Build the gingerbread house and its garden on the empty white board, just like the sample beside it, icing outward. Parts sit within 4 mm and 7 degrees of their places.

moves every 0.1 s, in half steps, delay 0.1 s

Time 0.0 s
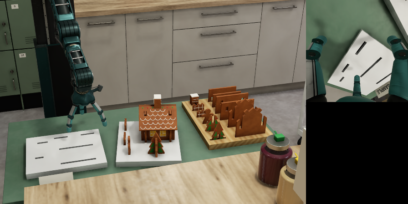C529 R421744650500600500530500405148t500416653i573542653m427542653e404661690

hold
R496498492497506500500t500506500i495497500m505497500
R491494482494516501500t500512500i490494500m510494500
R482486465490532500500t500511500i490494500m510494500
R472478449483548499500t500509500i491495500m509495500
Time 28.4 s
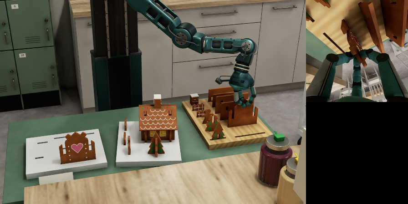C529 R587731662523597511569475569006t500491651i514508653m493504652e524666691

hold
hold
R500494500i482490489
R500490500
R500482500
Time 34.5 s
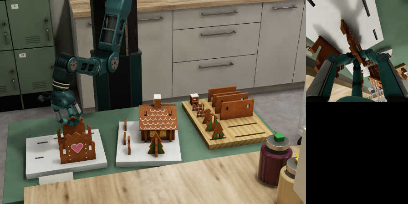C529 R414728622523596514569474567004t500492651i513508653m494504651e442690681

hold
R500504500t500507497i485492492m511493493
R500510500t500505497i487493493m509495494
R502510501t500504498i489494494m508495495
R500508500t500503498i490494495m507496496
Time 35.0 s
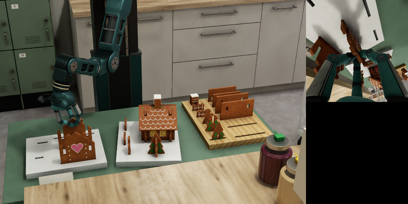C529 R414730622523596514569474567004t500492651i514508653m493504651e443690681

Rt500499499i494496496m502499497
Rt500491501i501501498m493504500
Rt500486502i506504500m487507501
Rt500485502i507504500m486508502
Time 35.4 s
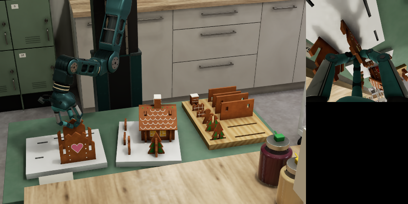C529 R414730622523596514569474567015t500484652i515509652m488507651e443690681

Rt500491501
Rt500497500m495503500
Rm499501500
hold
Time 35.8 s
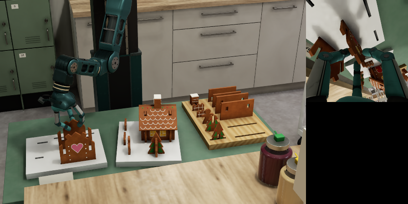C529 R414730622523596514569474567032t500476653i521512652m479512652e443690681

hold
hold
hold
hold
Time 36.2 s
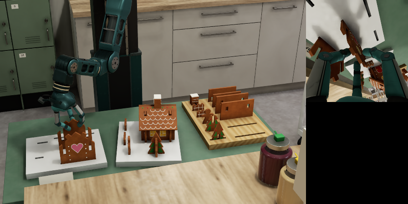C529 R414730622523596514569474567032t500476653i521512652m479512652e443690681

hold
R496482499t500501500i499499500m501499500
R491462498t500505498i494497498m506497498
R488444495500500503500t500502500i498499500m502499500
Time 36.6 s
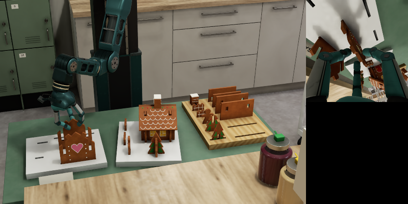C529 R413727622523596514569474567029t500477652i520511652m480511652e442689680

R491438495503500505500t500502499i498499499m502499499
R515444494507498511500t500503499i496498498m504498498
R545456493510496516500t500501500i499499500m501499500
R583470491512490517500t500503500i496498499m504498499
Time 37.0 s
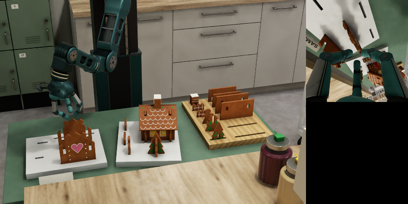C529 R416716621516597518570476567021t500481651i516509651m484509651e443687675

R610480492511486515500t500501500
R628490496512484510500t500498501i502501501m498501501
R632496500512482507500m496502502
R634500502508480506500
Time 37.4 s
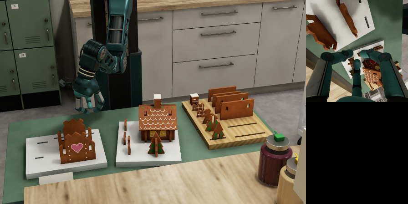C529 R436713620506597525566477572020t500480652i516509651m485509651e452688674

R633502506505480504500i502501501
R633502509502480504500
R633502511500480503500
R633502514499480502500
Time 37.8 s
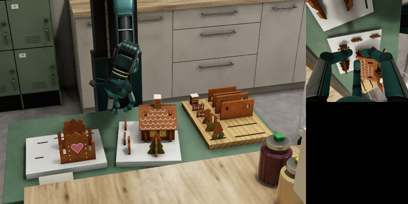C529 R467713622497596528554478581026t500479652i518510652m482511653e468689675

R632502516497480500500
R631502520494482501500
R630502525494486498500
R629504529494490498500
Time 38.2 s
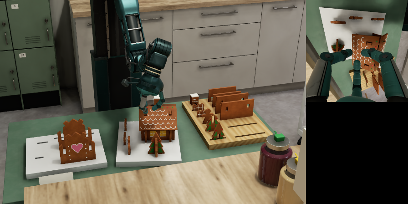C529 R494714626493597524544481588026t500479652i518510652m482511653e480688678

R627506532494492498500
R626510539494496495500
R625512544494500495500
R621520548494508495500
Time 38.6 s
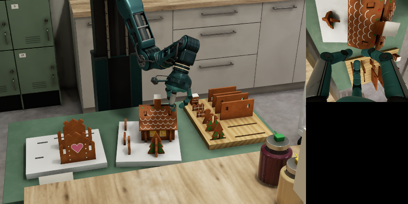C529 R520716633494598520540484590026t500479652i518510652m482511653e491686681

R617526553494512495500
R613534557494520495500
R608540558493526496500
R592550552488536498500
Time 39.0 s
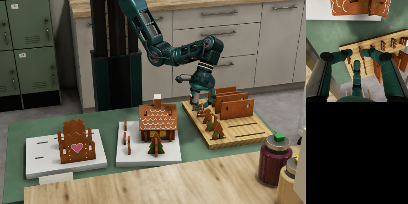C529 R543722644498599516551488585026t500479652i518510652m482511653e502683686

R572556544484540500500
R543552530485536503500
R520538517487526503500
R505520504494516501500
